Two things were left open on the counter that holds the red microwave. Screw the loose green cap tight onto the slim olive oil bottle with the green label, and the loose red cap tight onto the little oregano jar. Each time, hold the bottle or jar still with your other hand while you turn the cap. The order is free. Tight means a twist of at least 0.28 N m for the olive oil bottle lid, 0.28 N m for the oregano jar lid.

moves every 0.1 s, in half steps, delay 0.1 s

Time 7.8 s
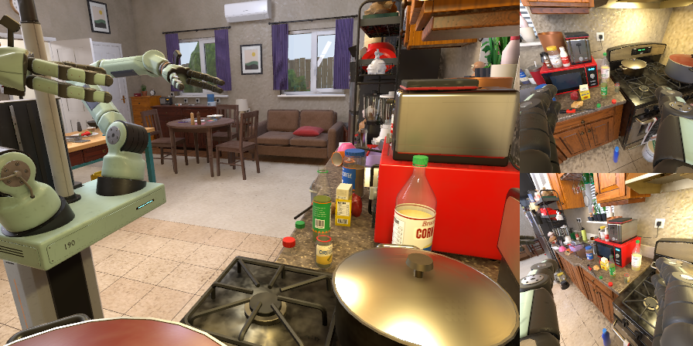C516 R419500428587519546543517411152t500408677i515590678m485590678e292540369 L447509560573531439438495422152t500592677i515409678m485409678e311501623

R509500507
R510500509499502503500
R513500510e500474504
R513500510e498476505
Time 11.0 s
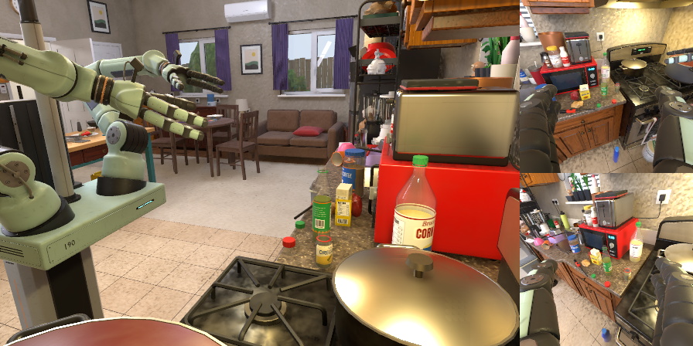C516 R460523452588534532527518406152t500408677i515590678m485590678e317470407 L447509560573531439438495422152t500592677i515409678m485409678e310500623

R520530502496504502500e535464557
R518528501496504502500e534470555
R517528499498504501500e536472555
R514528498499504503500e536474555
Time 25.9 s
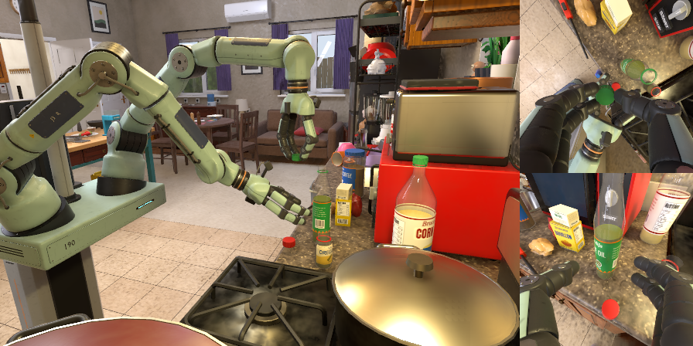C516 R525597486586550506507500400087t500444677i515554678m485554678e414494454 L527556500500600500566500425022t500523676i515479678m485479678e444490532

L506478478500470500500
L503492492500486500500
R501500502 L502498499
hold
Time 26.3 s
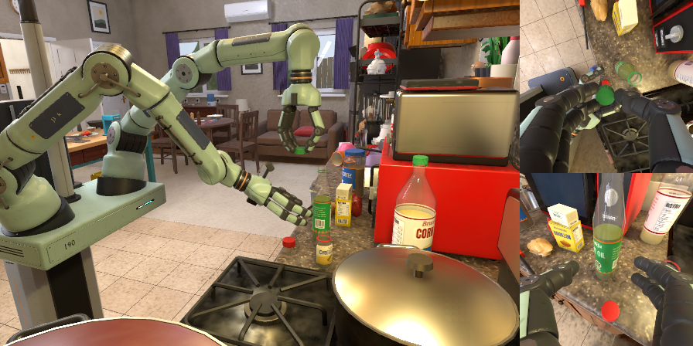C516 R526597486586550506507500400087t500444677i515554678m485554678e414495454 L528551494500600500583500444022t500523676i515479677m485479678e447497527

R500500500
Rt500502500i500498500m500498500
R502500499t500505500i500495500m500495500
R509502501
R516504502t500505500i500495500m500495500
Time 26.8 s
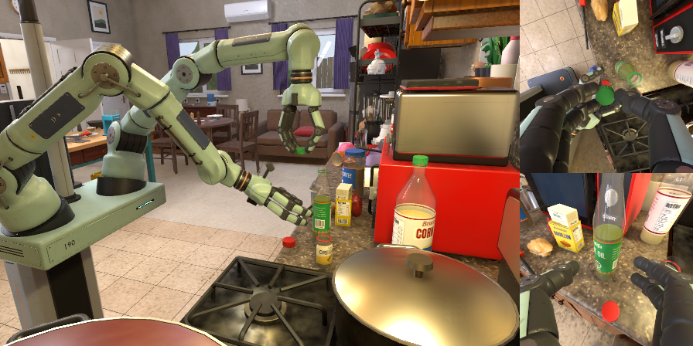C516 R526597486586550506507500400084t500446677i515552678m485552678e414495455 L528551494500600500583500444022t500523676i515479677m485479678e447497527

R522506502t500505500i500495500m500495500
R529506501t500505500i500495500m500495500
R533506501t500505500i500495500m500495500
R533508501t500505500i500495500m500495500
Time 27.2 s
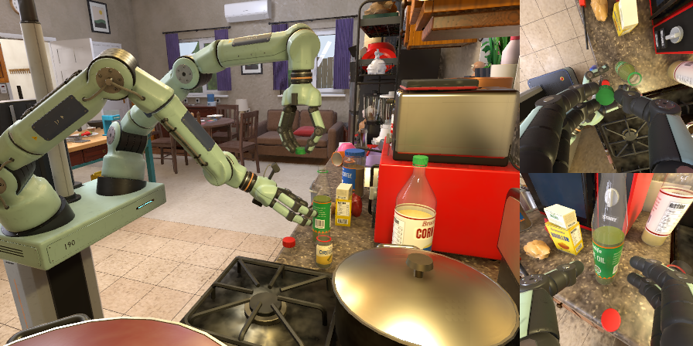C516 R531598486586550506507500400071t500452677i515546678m485546678e417498456 L528551494500600500583500444022t500523676i515479677m485479678e447497527

R533506501t500505500i500495500m500495500
R529508503t500505500i500495500m500495500
R525504503t500505500i500495500m500495500
R518504501t500505500i500495500m500495500
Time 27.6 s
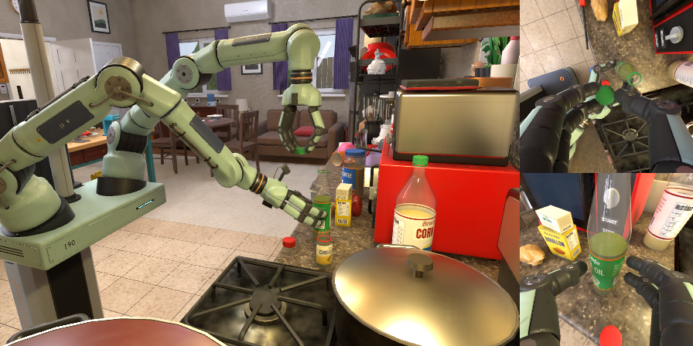C516 R538600486586550506507500400060t500458677i515541678m485541678e420503458 L528551494501600500583500444022t500523676i515479677m485479678e447497527

R511502500t500505500i500495500m500495500
R504502500t500505500i500495500m500495500
R502500499t500501500i500495500m500495500
Rt500504499i500497499m500497499
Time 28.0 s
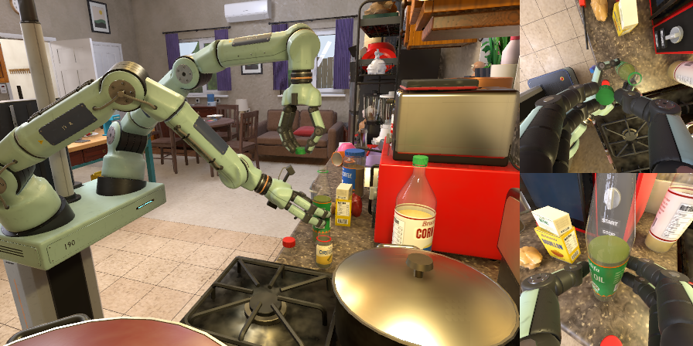C516 R541601487586550506507500400050t500463677i515535678m485536678e421505459 L528551494500600500583500444022t500523676i515479678m485479678e447497527

Rt500514497i500491498m500491498
Rt500523493i500485496m500484496
Rt500526492i500482495m500482495
Ri500480495m500480495
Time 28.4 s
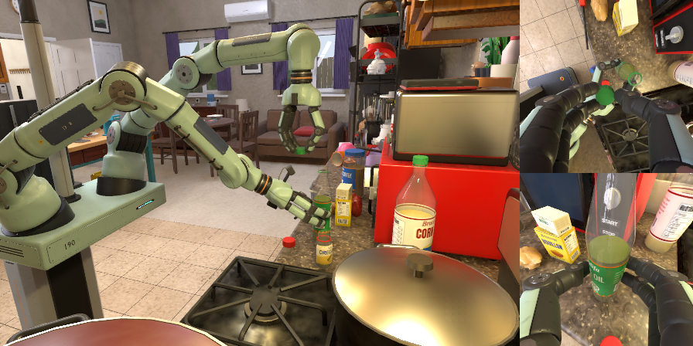C516 R541601487586550506507500400046t500465677i515534678m485534678e421505459 L528551494500600500583500444022t500523676i515479678m485479678e447497527

Rt500525492
hold
hold
R500496500
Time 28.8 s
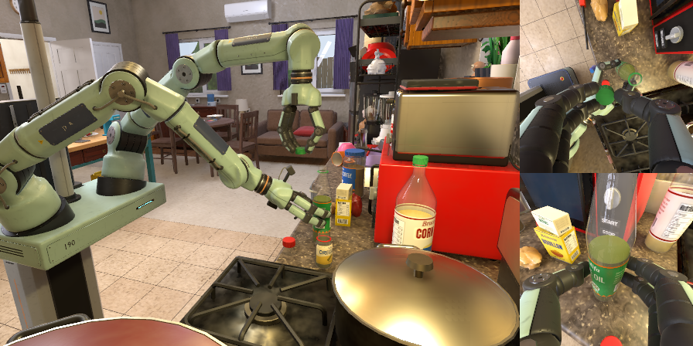C516 R541601487586550506507500400046t500466676i515534678m485534678e421505459 L528551494500600500583500444022t500523676i515479677m485479678e447497527

R496492502
R487488505 L498500501
R477486512 L494498502
R461488521 L493500503
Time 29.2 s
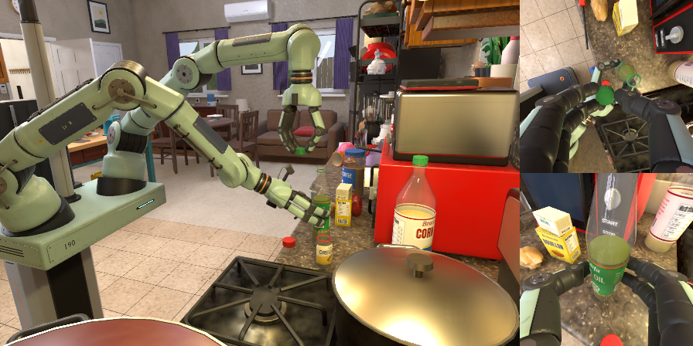C516 R540600487586550506507500400046t500466676i515534678m485534678e420504459 L528551494500600500583500444022t500523676i515479677m485479678e447497528

R451492527 L493504503
R449498530 L496510502
R456502525 L498514501
R468508517 L504518500
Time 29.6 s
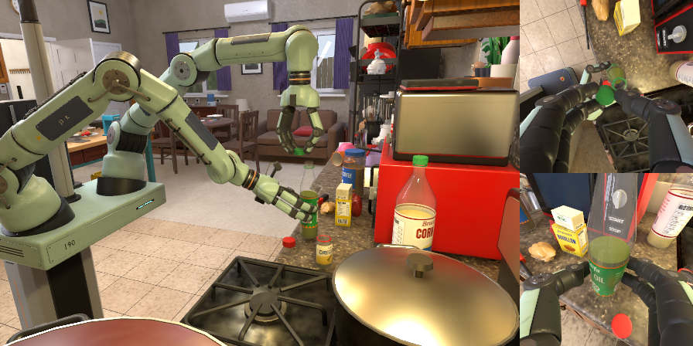C516 R529599493586550506507500400046t500466676i515534678m485534678e416498461 L527553495500600500583500444022t500523676i515479678m485479678e445494528

R482508510 L506518498
R493506503 L506514498
R496504502 L504508498
hold
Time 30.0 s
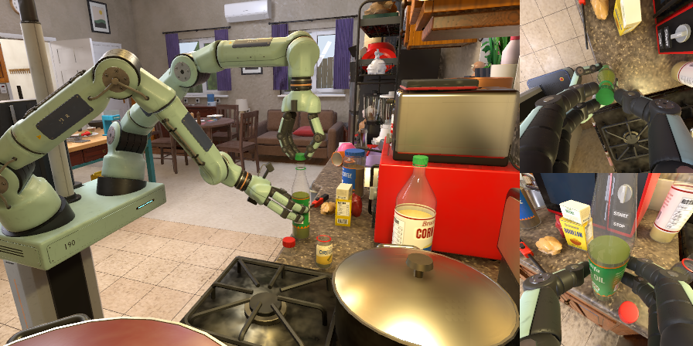C516 R526600495586550506507500400046t500466676i515534678m485534678e416498461 L528556495500600500583500444022t500523676i515479678m485479678e446496528

R500500500
L500500500
hold
L499500498
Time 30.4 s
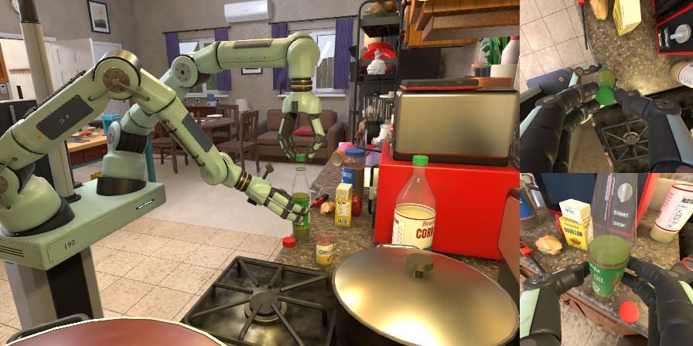C516 R526601495586550506507500400046t500466676i515534678m485534678e417498461 L529556495500600500583500444022t500523676i515479678m485479678e446496528

R498498501 L497502499
L497504497
L497506497
L499508498
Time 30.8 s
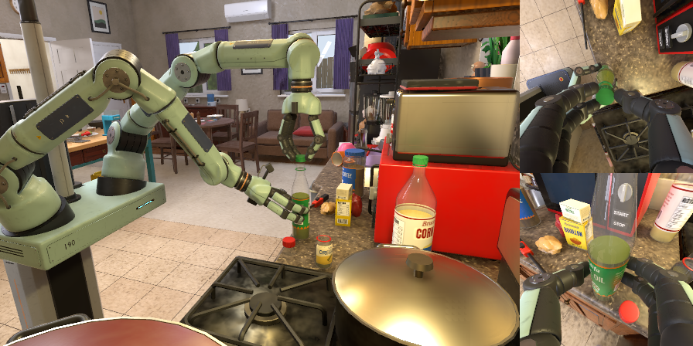C516 R526601495586550506507500400046t500466676i515534678m485534678e416498461 L528557494500600500583500444022t500523676i515479677m485479678e446495527

L500508500
L498508501
L498508501
L500508500
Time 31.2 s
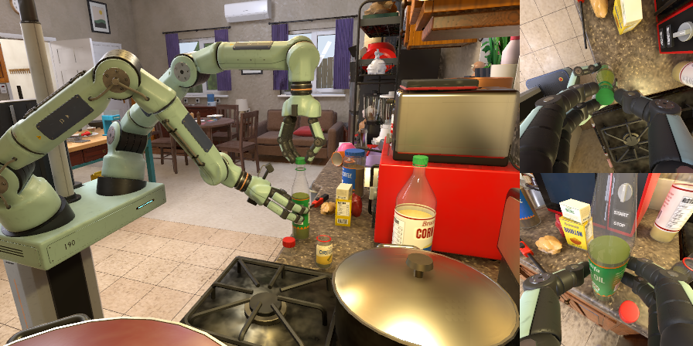C516 R526601495586550506507500400046t500466676i515534678m485534678e416498461 L528559494500600500583500444022t500523676i515479677m485479678e446495527

L500508500
L500508500
Lt500491497i500504500m500506498
Lm500507498
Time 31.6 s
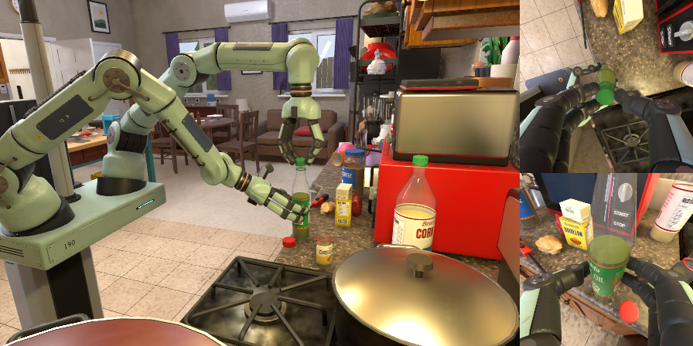C516 R526601495586550506507500400046t500466676i515534678m485534678e417498461 L528560494501600500583500444022t500524676i515480677m485479677e446495527

Li500505499
Lt500493497m500506498
Lt500494498i500505498
Li500504498m500505498
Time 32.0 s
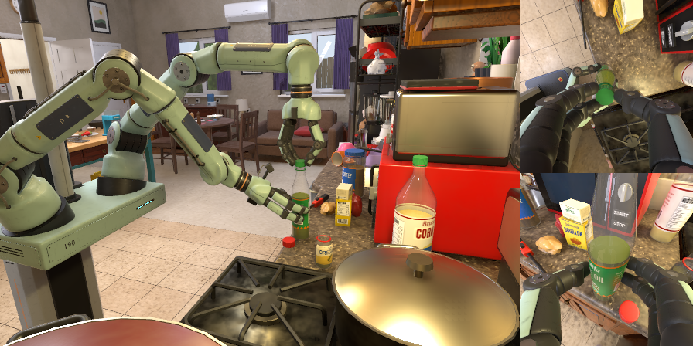C516 R526601495586550506507500400046t500466676i515534678m485534678e416498461 L528561494500600500583500444022t500523676i515479678m485479678e446495527

L498502501t500488496i500508497m500510497
L498506501t500480492i500514495m500516494
L500508500t500478490i500516494m500518493
L500506500t500478491i500517494m500519493
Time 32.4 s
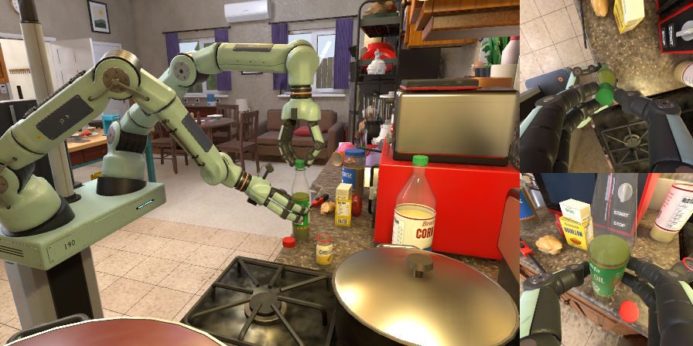C516 R526601495586550506507500400046t500466676i515534678m485534678e416498461 L528561494500600500583500444020t500522676i515480677m485479677e445495527

L500504500501512502500
L499504498501534502500
L499504498500558500500e507498517
L497504499500578500500
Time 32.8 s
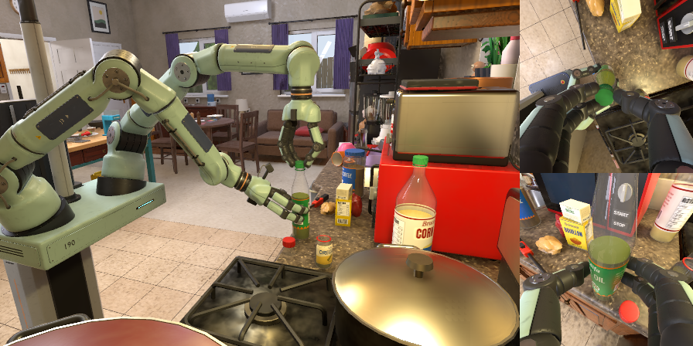C516 R526601495586550506507500400046t500466676i515534678m485534678e417498461 L528562494500600500576500435019t500522675i515480677m485479677e446496528

L498504501500588500500
L497504499500592500500
L497504499500594500500
L498504501500592500500
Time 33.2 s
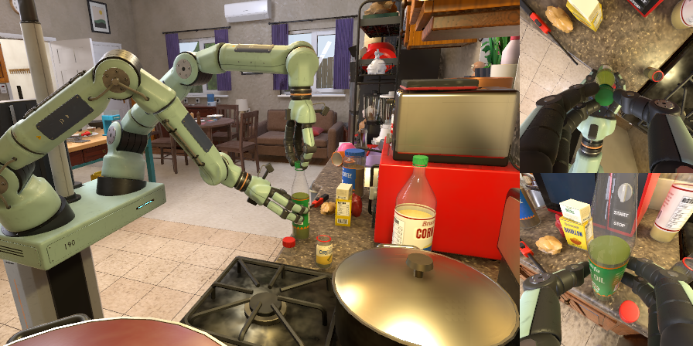C516 R526601495586550506507500400046t500466676i515534678m485534678e416498461 L528562494500600500525500403019t500522675i515480677m485479677e447495531

L498504501500592500500
L496504500500590500500
L496504502498590501500
L498504501498590501500
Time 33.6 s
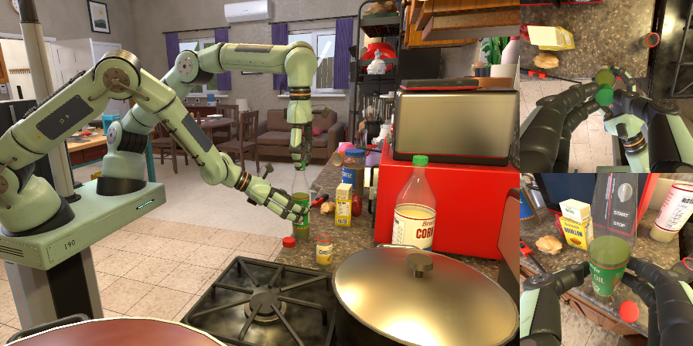C516 R526601495586550506507500400046t500466676i515534678m485534678e416498461 L527562494500600500460500408019t500522675i515480677m485479677e448494534

L499504503500590500500
L498504501500590500500
L498504501500592500500
L499504503500592500500
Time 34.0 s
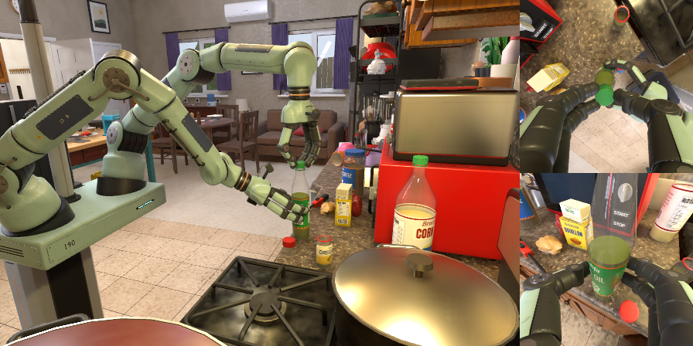C516 R526601495586550506507500400046t500466676i515534678m485534678e416498461 L527562494500600500412500452019t500522675i515480677m485479677e449494537

L499504503501590502500
L499504503501590502500
L499504503500590500500
L499504503500588500500
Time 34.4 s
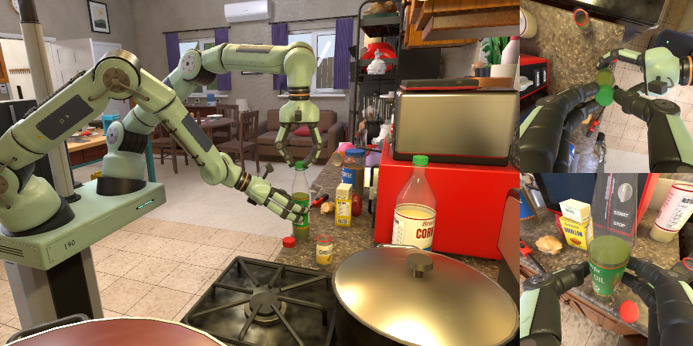C516 R526601495586550506507500400046t500466676i515534678m485534678e416498461 L527562495500600500401500516019t500522675i515480677m485479677e450494539

L502504504501586502500
L501504502501586502500
L501504502500588500500
L501502502500588500500
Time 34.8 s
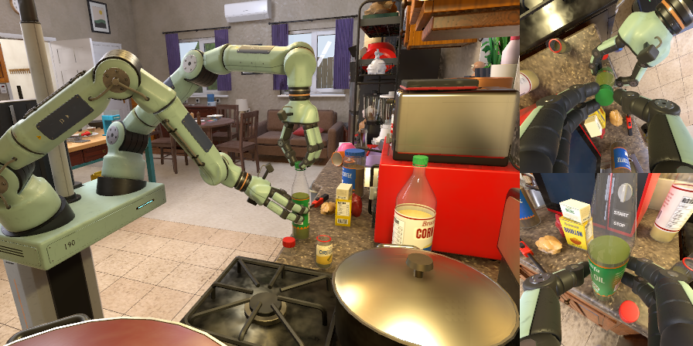C516 R526601495586550506507500400046t500466676i515534678m485534678e416498461 L527562495500600500430500572019t500522675i515480677m485479677e451495541

L503502501501588502500
L503504501501586502500
L501504502500586500500
L501502502500586500500
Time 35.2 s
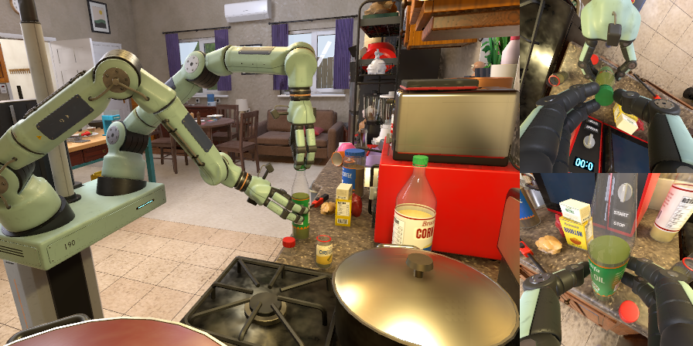C516 R526601495586550506507500400046t500466676i515534678m485534678e416498461 L528563495500600500487500599019t500522675i515480677m485479677e452496542

L502502499500584500500
L501502497501584502500
L502502499501584502500
L502502499500580500500
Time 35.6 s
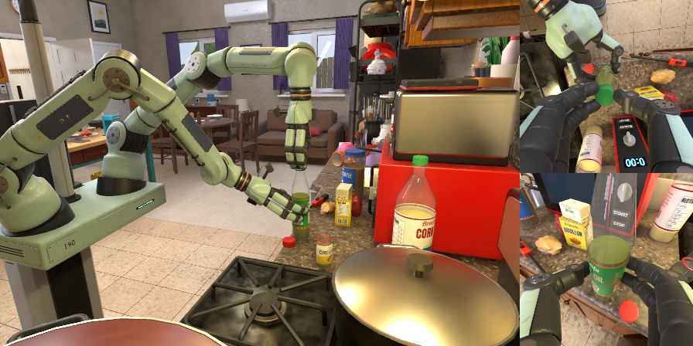C516 R526601495586550505506500400046t500465676i515533678m485534678e416498462 L528563495500600500554500584019t500522675i515480678m485480677e454497543

L502504499500568500500
L499502498500548500500
L500502500500524500500i500520492m500513495
R500498500500496500500
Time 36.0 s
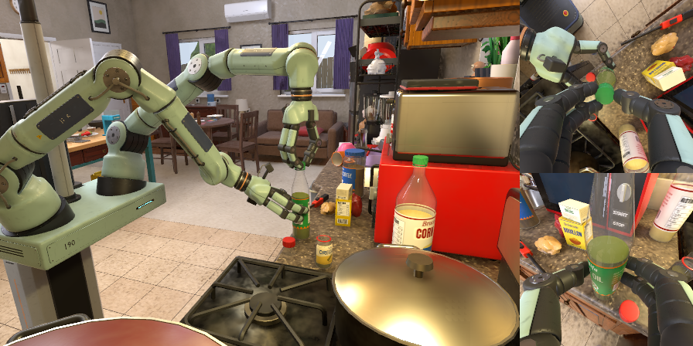C516 R526601495586550505506500400045t500465677i515533678m485533678e416498462 L528563495500600500584500555019t500522676i515478678m485483676e454498543

hold
hold
L499500498t500488496i500512497m500507498
Lt500499500i500501500m500501500
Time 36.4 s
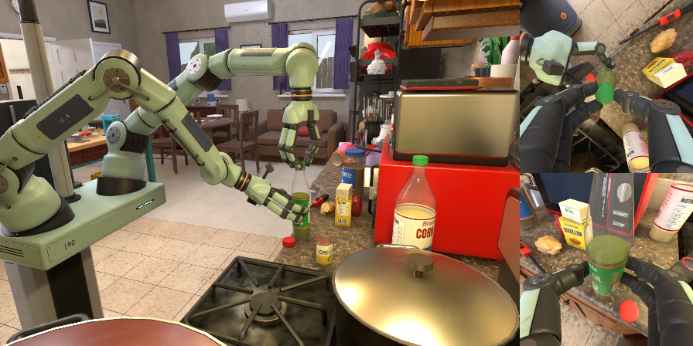C516 R526601495586550505506500400045t500465677i515533678m485533678e416498462 L528563495500600500584500554019t500522676i515478678m485483676e454498544

L498498501t500501500i500499500m500499500
hold
L500496500m500498500
L500492500t500500499i500500499
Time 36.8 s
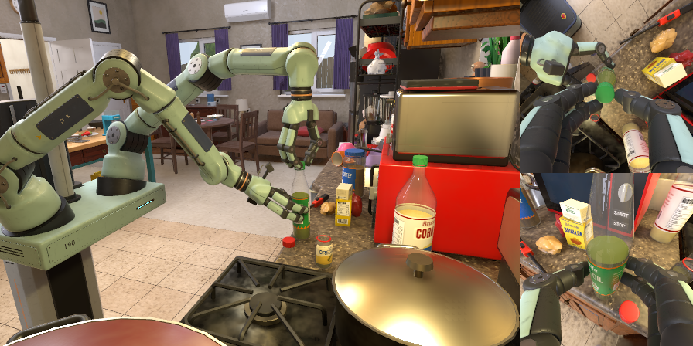C516 R526601495586550506507500400045t500465677i515533678m485533678e416498462 L528563495500600500584500554023t500524676i515476679m485483677e454498543

L500482500t500504500i500497500m500495500
L500472500500494500500t500508500i500494499m500488500
R500496500 L497466497500478500500m500488501
R504492498 L495470493500462500500t500503500i500497500m500493501
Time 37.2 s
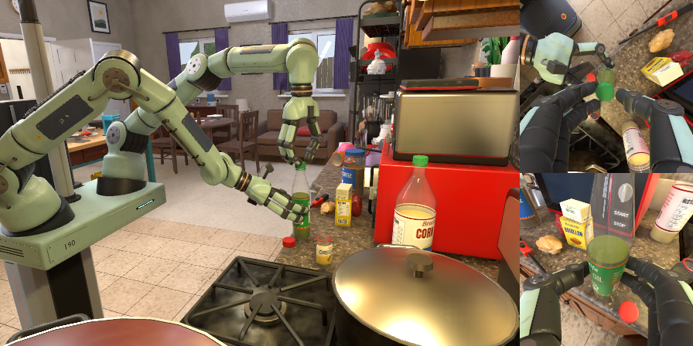C516 R526601495586550506507500400045t500465677i515533678m485533678e416498461 L528559495500600500584500555031t500528676i515473678m485477677e454498542

R514488492 L492478492500444500500
R526488485 L492486490500426500500
R540492477 L491492489500416500500
R551494470 L491494489500412500500e484488472
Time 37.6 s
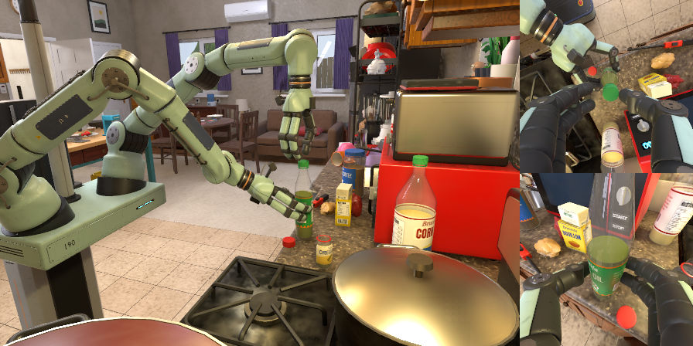C516 R529599493586550506507500400045t500465677i515533678m485533678e417498460 L527554493500600500555500583039t500531676i515470678m485470678e452497540

R547500472 L490494487501414502500e477490466
R538504478 L490494487500414500500
R525506487 L491494489500414500500
R513508495 L490496491500414500500
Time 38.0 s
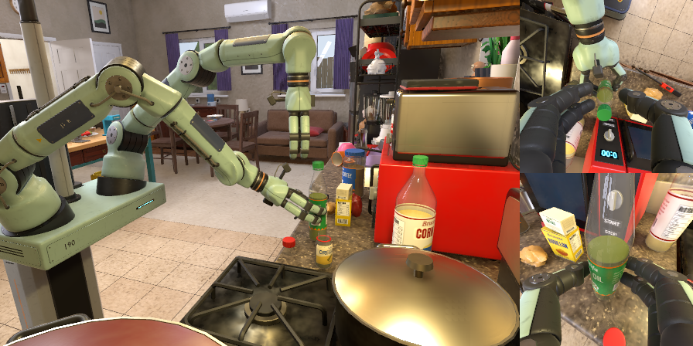C516 R539599487586550506507500400045t500465677i515533678m485533678e420503459 L525553491500600500495500600039t500531676i515470678m485470678e449495535

R506504498 L489496489500414500500
R501500497 L490496487500416500500
L491494489500416500500
R499500503 L491496489501416502500
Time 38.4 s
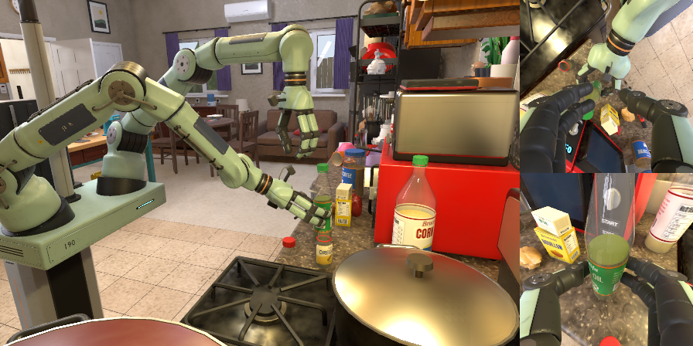C516 R541600486586550506507500400045t500465677i515533678m485533678e421505458 L523552488500600500436500577039t500531676i515470678m485470678e447493532

L491494489500416500500
L491496489500414500500
L489494489500414500500
L491496489500416500500
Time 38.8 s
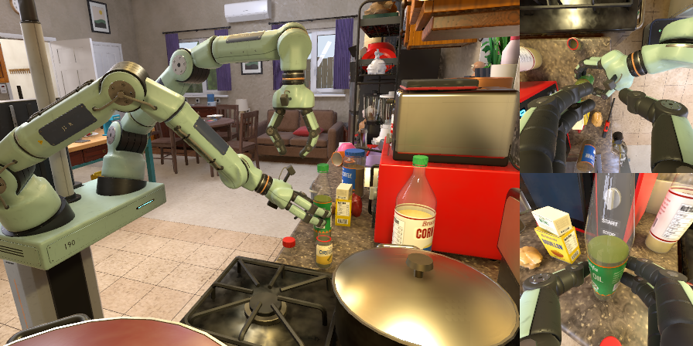C516 R541601487586550506507500400045t500465677i515533678m485533678e421505458 L521551486500600500403500525039t500531676i515470678m485470678e445493529

L491496489500416500500
L490496487500414500500
L491494489500412500500
L491494489500416500500
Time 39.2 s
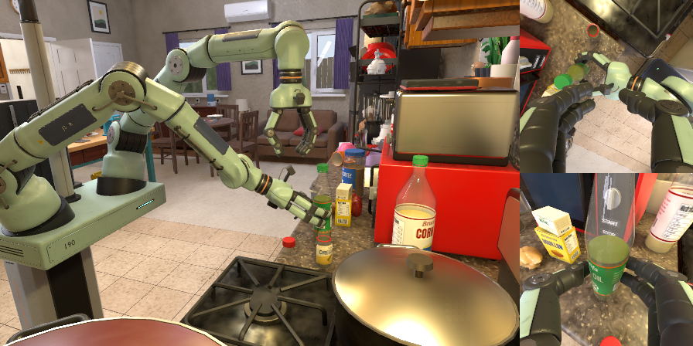C516 R541601487586550506507500400045t500465677i515533678m485533678e421505458 L520551484500600500407500462039t500531676i515470678m485470678e443492526

L492496490500426500500
L492498492500442500500
L496498495500460500500
L497498497500478500500
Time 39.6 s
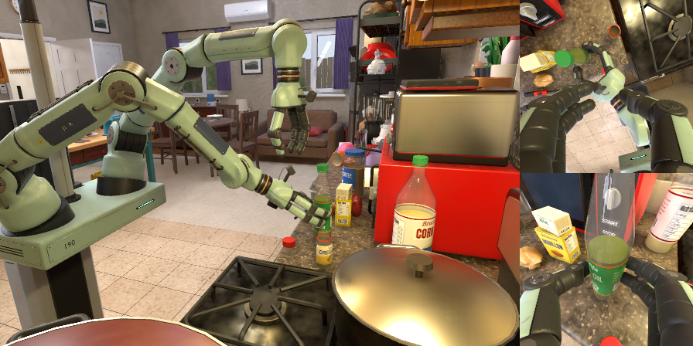C516 R541601487586550506507500400045t500465677i515533678m485533678e421505458 L518550481500600500440499420039t500531676i515470678m485470678e441492523

hold
L500500500500498500500
L500500500
Rt500524492i500482495m500483495 Lt500501500i500499500m500499500
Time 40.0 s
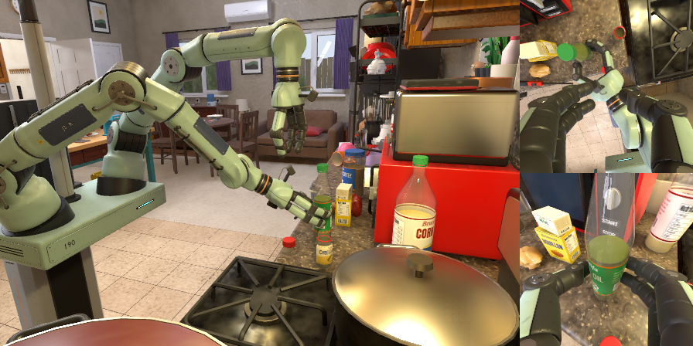C516 R541601487586550506507500400045t500465677i515533678m485533678e421505458 L518550481500600500449499414039t500531676i515470678m485470678e440492523

R500500500500502500500t500512497i500491498m500491498 Lt500505500i500496500m500495500
R500502500t500499500i500500501m500500501 Lt500508500i500493500m500493500
Ri500501500m500501500 Lm500494500
R497504499
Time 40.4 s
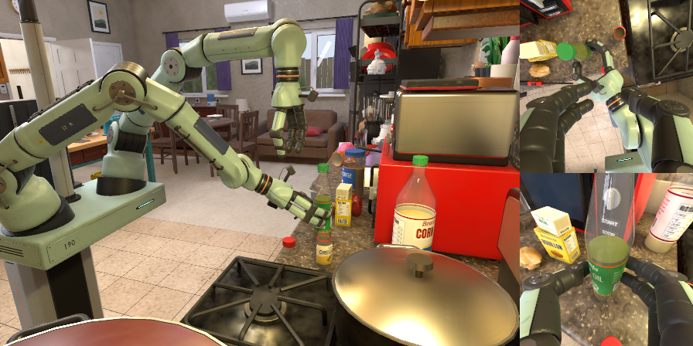C516 R541601487586550506507500400047t500464677i515534678m485534678e421505459 L518550481500600500449499414047t500536676i515466678m485466678e440492523

Rt500499500i500500499m500501499
Ri500501500m500501500
R496498500t500495500i500505500m500505500
R489494500t500491500i500510500m500508500
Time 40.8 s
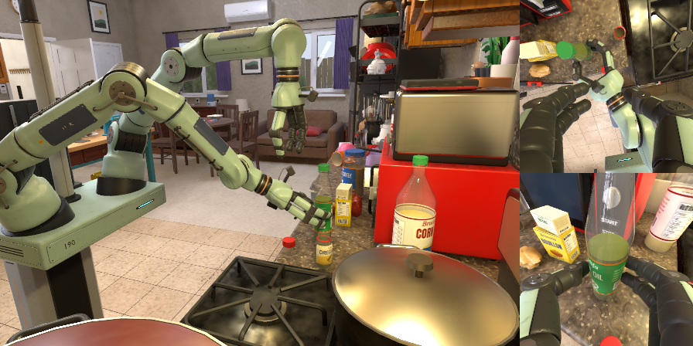C516 R541601487586550506506500400050t500462677i515536678m485535678e421505459 L518550481500600500449499414054t500539676i515463678m485463678e440492523

R476490499t500489500i500511500m500511500
R462488498t500490500i500510500m500511500e482472494
R449488493499502498500e478466494 L500508500
R435492490498506496500 L500522500
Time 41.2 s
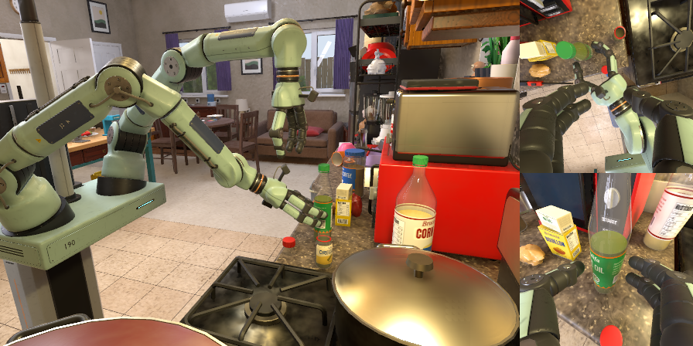C516 R536600486586550506506500400072t500451677i515547678m485546678e419502457 L518550481500600500449499414054t500539676i515463678m485463678e440492523

R422502485499516492500e479466522 L500546500
R411510478498526486500e482474562 L498572501
R406518476497532482500e485486595 L498590501
R411522472494536481500e490504617 L498596501
